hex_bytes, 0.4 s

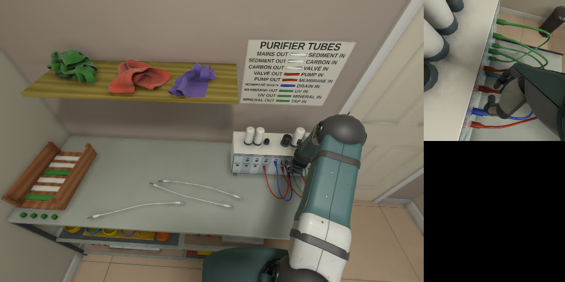R 393 854 578, -43 75 50, 76 60 -24, 10, tips 18 28 107, 18 63 107, 7 43 70. Base. Head 2 48. Camera 1794, 0 74 67, 100 0 0

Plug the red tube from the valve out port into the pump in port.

5715C57BF8276C338BE0D7FD8157F68067DE7FF7F380381E7F98007F8800800
